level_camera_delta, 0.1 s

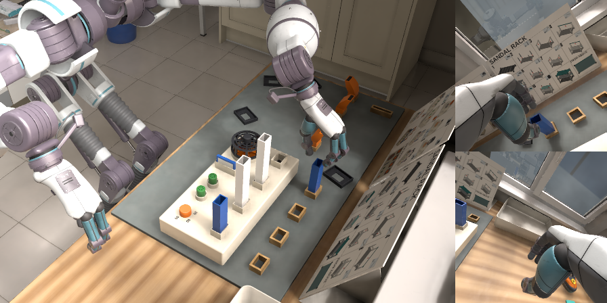R -279 842 665, -1 100 0, 67 0 -75, 45, tips 22 26 153, 30 90 155, 6 91 155. L 254 913 982, 0 100 0, -84 0 55, 34, tips 21 -31 153, 34 -85 155, 9 -85 154. Base. Camera 1077, 1 68 73, 100 -1 0

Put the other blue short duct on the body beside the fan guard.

R500500500500500500501t500500500i500500500 L501516500500500500501t500500500i500499500m500499500 B500500500
